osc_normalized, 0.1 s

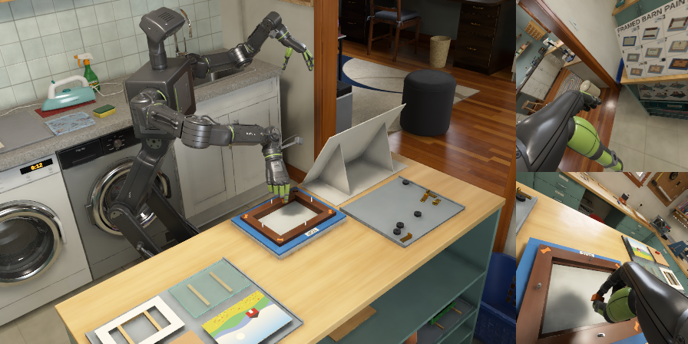R 546 -314 85, 6 -5 -100, 36 -93 7, 0, tips 15 36 124, 17 56 125, 6 44 67, -10 41 59, -21 41 53. L 508 338 331, 0 0 -100, -100 0 0, 96, tips 15 12 123, 21 -106 124, 4 -106 125, -13 -107 122, -28 -104 102. Base. Camera 805 -1773 1061, -20 84 -50, 98 20 -6

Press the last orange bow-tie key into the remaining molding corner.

[0.023, 0.167, 0.008, -0.075, -0.081, -0.110, 1.00, -0.005, 0.013, -0.006, -0.005, -0.007, -0.006, 0.000, 0.007, -0.011, 0.000, 0.000, 0.000, 0.000, 0.000, 0.000, 0.002, 0.003, -0.002, 0.000, 0.000, 0.000, -1.00, 0.000, 0.000, 0.000, 0.000, 0.000, 0.000, 0.000, 0.000, 0.000, 0.000, 0.000, 0.000, 0.000, 0.000, 0.000, 0.000, 0.000, 0.000]
